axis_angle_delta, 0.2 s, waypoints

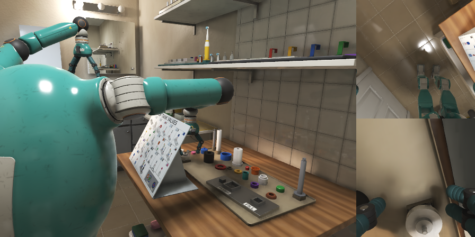R 500 -343 79, -1 0 -100, -36 93 0, 68, tips 0 -43 146, 12 42 147, -12 42 147. L 492 193 441, 0 0 -100, 0 -100 0, 126, tips 0 75 145, 12 -74 147, -12 -74 147. Base. Camera -544 -476 463, 96 18 -21, 18 -98 1

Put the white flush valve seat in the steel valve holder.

right position: 3.9 1.9 0.1; rotation: -0.72 -0.70 0.00 0.5; gripper: 6.8; thumb: 0.0 0.0 0.0; index: 0.0 0.0 0.0; middle: 0.0 0.0 0.0
left position: 0.0 0.0 0.0; rotation: -0.71 0.69 0.12 0.1
base: 0.0 0.0 0.0
